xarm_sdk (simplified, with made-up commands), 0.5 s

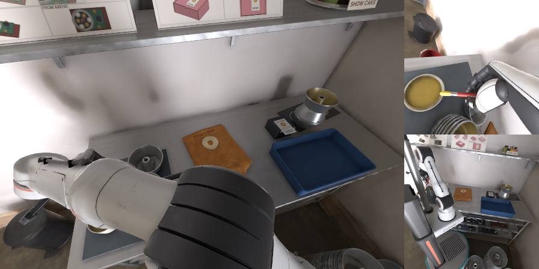R 86 647 1043, 26 -24 -94, 27 95 -16, 7, tips 20 51 175, 33 79 177, 9 79 179, -14 61 79, -31 59 72. Base. Head 26 50. Camera 8 193 1645, 58 28 -77, 44 -90 0
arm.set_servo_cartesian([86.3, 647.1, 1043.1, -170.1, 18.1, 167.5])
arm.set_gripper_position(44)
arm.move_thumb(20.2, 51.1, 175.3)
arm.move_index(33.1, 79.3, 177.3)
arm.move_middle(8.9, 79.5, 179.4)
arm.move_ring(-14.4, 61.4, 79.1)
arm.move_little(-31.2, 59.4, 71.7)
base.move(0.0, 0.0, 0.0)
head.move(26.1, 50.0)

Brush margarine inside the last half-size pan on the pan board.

arm.set_servo_cartesian([179.4, 661.8, 1071.4, -171.2, 32.1, 152.9])
arm.set_gripper_position(2)
arm.move_thumb(25.4, 74.8, 167.4)
arm.move_index(30.5, 64.1, 171.2)
arm.move_middle(8.2, 70.5, 175.4)
arm.move_ring(-15.0, 61.2, 79.5)
arm.move_little(-30.2, 58.7, 72.7)
